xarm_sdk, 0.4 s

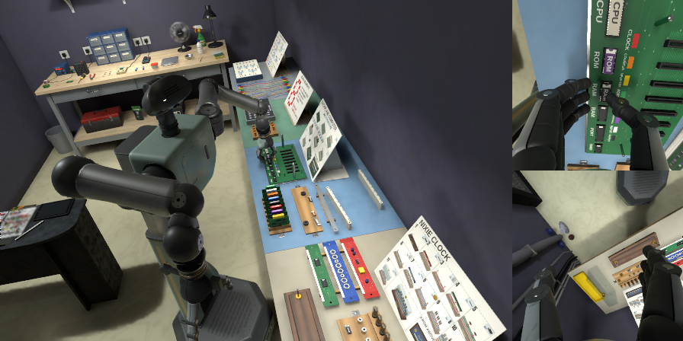R 429 -523 452, 0 0 -100, 0 100 0, 126, tips 0 -75 145, 23 74 147, 0 74 147, -23 74 147. L 140 625 44, -1 1 -100, 89 46 -1, 23, tips 0 21 145, 23 -18 146, 0 -19 147, -23 -18 146. Base. Camera 789 -895 1188, -35 73 -59, 93 34 -13
right.set_servo_cartesian([429.3, -522.7, 451.5, 180.0, -0.1, 180.0])
right.set_gripper_position(850)
right.move_thumb(0.0, -75.3, 145.1)
right.move_index(23.0, 73.6, 146.7)
right.move_middle(0.0, 73.6, 146.7)
right.move_ring(-23.0, 73.6, 146.7)
left.set_servo_cartesian([139.6, 625.4, 43.9, -179.5, -0.8, 117.3])
left.set_gripper_position(156)
left.move_thumb(0.0, 21.4, 144.9)
left.move_index(23.0, -18.2, 146.3)
left.move_middle(0.0, -19.4, 147.1)
left.move_ring(-23.0, -18.3, 146.1)
base.move(0.0, 0.0, 0.0)

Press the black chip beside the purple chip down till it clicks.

right.set_servo_cartesian([428.9, -522.9, 451.5, 180.0, -0.1, 180.0])
left.set_servo_cartesian([132.1, 623.0, 43.3, -180.4, -0.2, 117.6])
left.set_gripper_position(153)
left.move_thumb(0.0, 21.3, 144.5)
left.move_index(23.0, -18.9, 146.3)
left.move_middle(0.0, -20.1, 147.0)
left.move_ring(-23.0, -18.6, 146.1)
base.move(-0.1, -0.1, 0.0)
